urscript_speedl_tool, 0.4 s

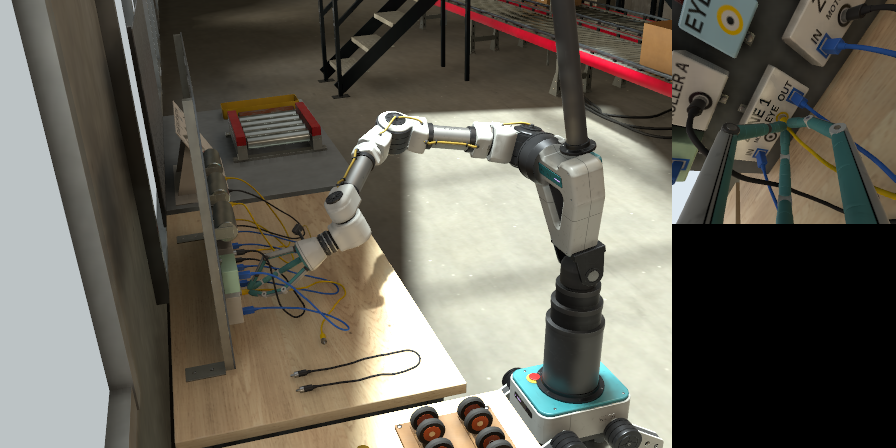R -269 892 1540, -89 40 -21, 39 92 9, 2, tips 0 -2 197, 9 6 199, -7 6 200. Base. Camera 986, -3 43 90, 100 7 0

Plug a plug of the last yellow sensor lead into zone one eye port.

speedl(in_tool([0.000, 0.000, 0.000, 0.00, 0.00, 0.00]), a=5)
rq_move(255)
set_thumb([0.000, 0.000, 0.000])
set_index([0.000, 0.000, 0.000])
set_middle([0.000, 0.000, 0.000])
set_base([0.000, 0.000, 0.000])
